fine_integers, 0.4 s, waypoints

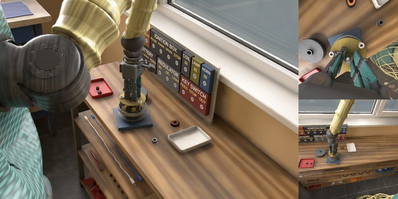R 651 -358 123, 0 1 -100, -92 40 0, 23. Base. Camera -564 -396 898, 84 -2 -55, -1 -100 2
65141,-35768,12314,-17180,26254,74,2311,0,0,0

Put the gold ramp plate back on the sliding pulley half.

65182,-35780,11456,-17201,26270,34,0,-2,1,-4
